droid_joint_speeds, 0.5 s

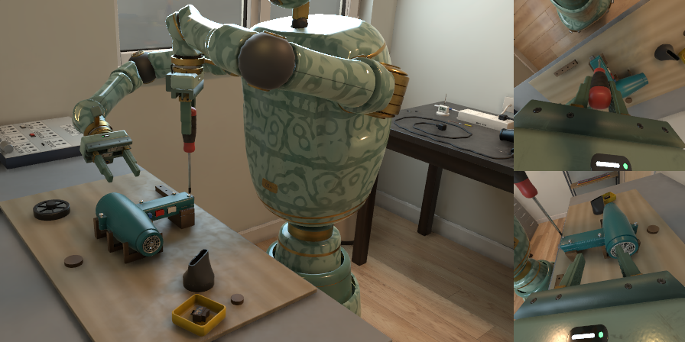R joints 77 61 -86 99 -50 57 -104, 473 -155 119, -2 91 -42, 100 2 1, 56. L joints 115 7 -85 106 143 -113 -86, 366 -36 249, 1 0 -100, 68 74 1, 29. Torso joints 277. Base. Camera 913 911 586, -57 -73 -37, -80 60 4

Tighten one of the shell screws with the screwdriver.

[0.00, 0.00, 0.00, 0.00, 0.00, 0.00, 0.00, 0.49, 0.44, -0.01, -0.41, 0.02, 0.05, 0.60, 1.67, 0.99, 0.000, 0.000, 0.000, 0.000]
